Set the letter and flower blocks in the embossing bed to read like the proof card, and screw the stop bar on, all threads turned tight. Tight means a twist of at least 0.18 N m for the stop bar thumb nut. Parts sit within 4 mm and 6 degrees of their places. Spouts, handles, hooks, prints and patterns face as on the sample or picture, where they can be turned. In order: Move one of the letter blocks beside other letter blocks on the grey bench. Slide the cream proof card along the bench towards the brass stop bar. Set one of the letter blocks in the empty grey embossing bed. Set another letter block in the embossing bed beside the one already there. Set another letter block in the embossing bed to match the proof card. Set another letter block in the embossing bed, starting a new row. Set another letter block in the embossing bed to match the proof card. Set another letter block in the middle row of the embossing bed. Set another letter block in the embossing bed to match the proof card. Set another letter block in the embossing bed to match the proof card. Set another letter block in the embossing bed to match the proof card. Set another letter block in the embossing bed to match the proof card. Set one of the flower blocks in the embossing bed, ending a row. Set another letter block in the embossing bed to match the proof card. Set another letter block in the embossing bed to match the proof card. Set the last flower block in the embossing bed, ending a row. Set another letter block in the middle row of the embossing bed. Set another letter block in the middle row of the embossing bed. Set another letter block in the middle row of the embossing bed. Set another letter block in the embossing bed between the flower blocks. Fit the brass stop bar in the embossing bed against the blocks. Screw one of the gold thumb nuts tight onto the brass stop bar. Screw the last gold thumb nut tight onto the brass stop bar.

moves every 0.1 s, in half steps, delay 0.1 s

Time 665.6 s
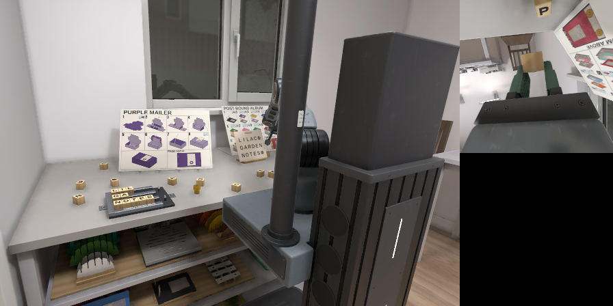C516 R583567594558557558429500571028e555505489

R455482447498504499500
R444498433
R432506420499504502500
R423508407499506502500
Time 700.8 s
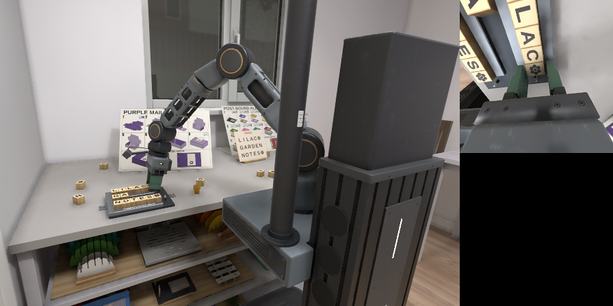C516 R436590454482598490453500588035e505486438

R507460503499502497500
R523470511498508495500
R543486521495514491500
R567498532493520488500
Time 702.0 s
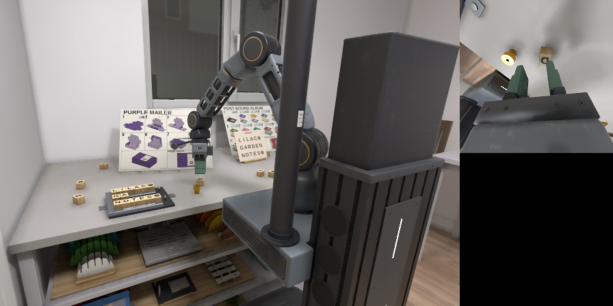C516 R476584473504598481496519598035e524476446

R619498557499536470500
R616496558499534470500
R616494558500532471500
R616494558501532470500
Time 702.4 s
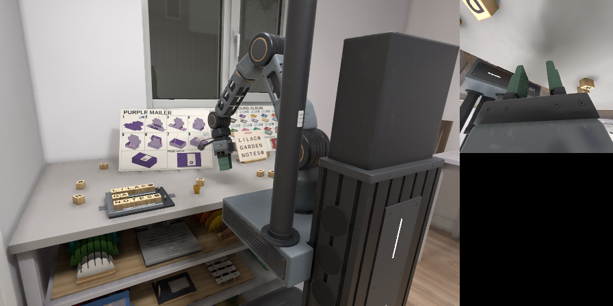C516 R504583487519595475528519594035e531476451

R614494557503532470512
R609496555505530471500
R596498549504526473500
R577504539504522478500
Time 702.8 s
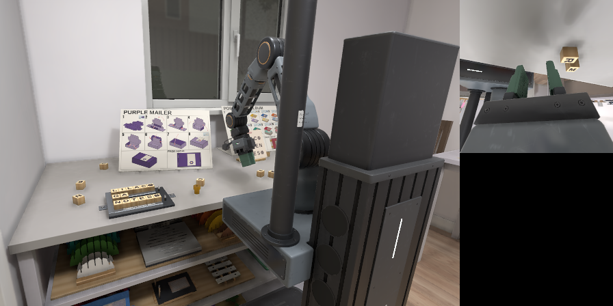C516 R525582497530591471550511586035e537477458

R554510531503516484500
R533514518503508490500
R515516510
R505512504501500498500
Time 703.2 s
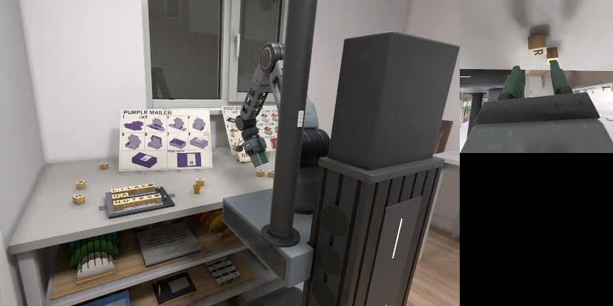C516 R540583504538587468563501578047e540480464

R499508502
R500506500
hold
R500500500
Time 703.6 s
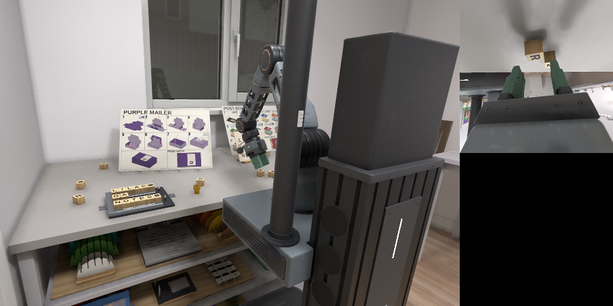C516 R540585505539587468563500578047e540481465

hold
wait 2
R503504499
R505510498
R505518498
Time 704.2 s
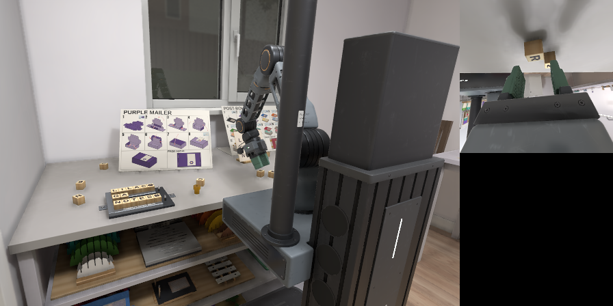C516 R541586505539587469563500578047e540481465

R504520500
R502520501
R500516500500500500476
R500510500
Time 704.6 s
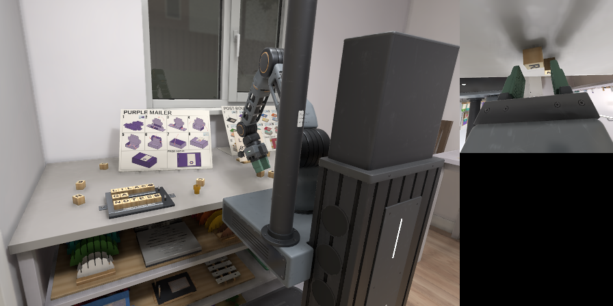C516 R542590505539587468563500578047e539483467

R500506500
hold
hold
hold
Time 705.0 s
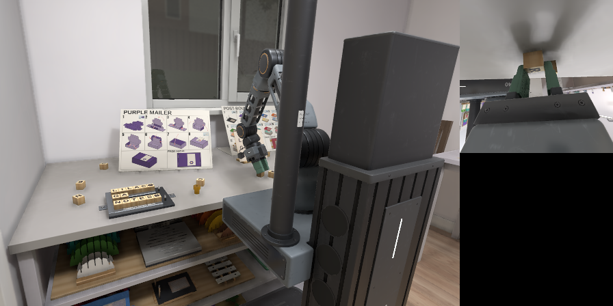C516 R541591505539587468563500578029e539484468

hold
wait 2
R500482500
R500462500
R496440498500498500500
